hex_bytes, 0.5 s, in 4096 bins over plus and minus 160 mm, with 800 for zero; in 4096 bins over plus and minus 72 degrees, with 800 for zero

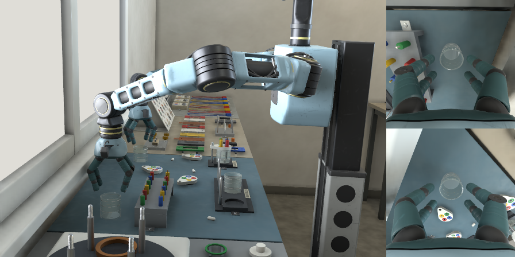R -192 421 1659, 0 100 0, 81 0 58, 57, tips 19 -37 131, 19 36 131, -19 36 131, -19 -36 131. L -208 418 1136, 0 100 0, -100 0 3, 57, tips 19 37 131, 19 -36 131, -19 -36 131, -19 37 131. Base. Camera 1313, 1 22 98, 100 -3 0

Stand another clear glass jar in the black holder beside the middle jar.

7E580D9408008008007F08008008008008008008008008008008008008008008008008008007C8800800800800800800800800800800800800800800800
